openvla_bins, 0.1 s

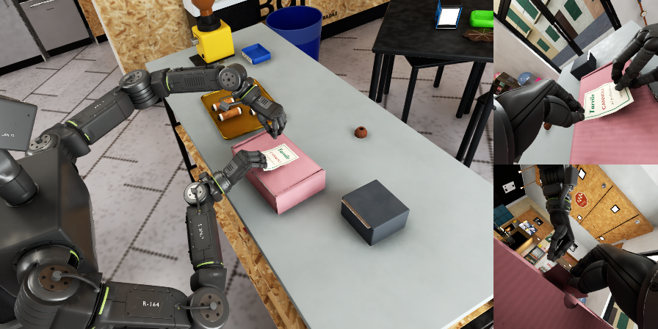R 39 -14 1020, 84 -9 54, 25 -82 -52, 0, tips 13 34 104, 18 42 105, 3 42 105, -10 38 101, -23 40 92. L 80 -87 1057, 29 75 59, -77 -18 61, 0, tips 13 -35 104, 18 -43 106, 3 -41 105, -11 -43 102, -23 -44 91. Base. Camera 812, -13 -70 -70

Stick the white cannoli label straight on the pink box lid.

128 128 128 128 128 128 0 128 128 128 128 128 128 128 128 128 128 128 128 128 128 128 132 135 127 128 128 128 0 128 128 128 128 128 128 128 128 128 128 128 128 128 128 128 128 128 128
